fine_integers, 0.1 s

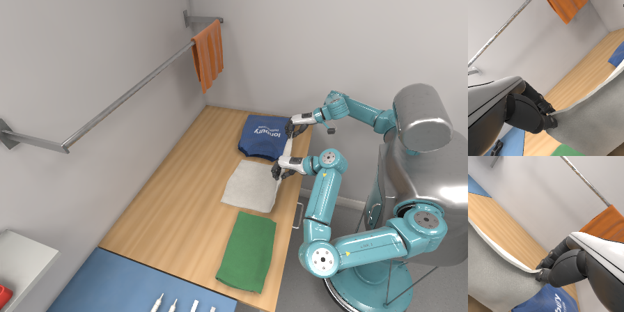R 534 -128 1033, 35 3 -94, 93 8 35, 0, tips 15 40 125, 21 51 126, 5 51 126. L 535 116 1034, 34 -3 -94, -93 9 -34, 0, tips 14 -36 125, 22 -50 126, 4 -48 126. Base. Camera 458 728 1730, 27 -67 -69, -94 -33 -6
53375,-12808,103297,19466,21192,3786,0,1483,4029,12475,2141,5073,12579,522,5127,12614,53493,11635,103416,-19384,21326,-3778,0,1448,-3572,12542,2212,-5033,12571,375,-4834,12582,0,0,0

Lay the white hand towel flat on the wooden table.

51807,-12820,101874,19675,21438,3292,0,2083,7910,10266,1740,2356,11108,509,3823,11837,51925,11650,101892,-19593,21574,-3285,0,2045,-7878,10240,1687,-2192,10982,552,-3510,11743,20,-6,0
